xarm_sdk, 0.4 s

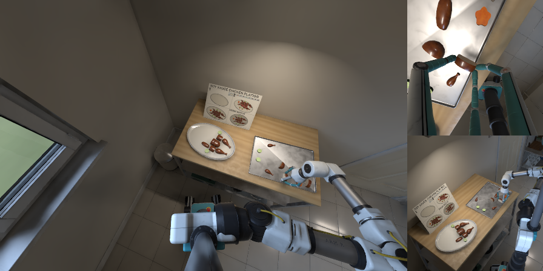R 229 -563 61, 0 0 -100, -90 44 0, 37, tips 0 -59 201, 7 4 200, -8 4 200. Base. Camera 58 -15 1038, 49 -1 -87, -4 -100 -1
arm.set_servo_cartesian([229.4, -563.2, 61.1, 179.9, 0.2, -116.0])
arm.set_gripper_position(182)
arm.move_thumb(0.0, -58.6, 200.8)
arm.move_index(7.3, 3.9, 200.0)
arm.move_middle(-7.6, 3.9, 199.9)
base.move(0.0, 0.0, 0.0)

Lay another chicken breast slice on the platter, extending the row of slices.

arm.set_servo_cartesian([236.3, -553.6, 81.1, 179.9, 0.2, -116.5])
arm.set_gripper_position(109)
arm.move_thumb(0.0, -50.5, 200.8)
arm.move_index(5.5, -1.6, 198.4)
arm.move_middle(-5.7, -1.7, 198.2)
base.move(0.0, -0.1, 0.0)
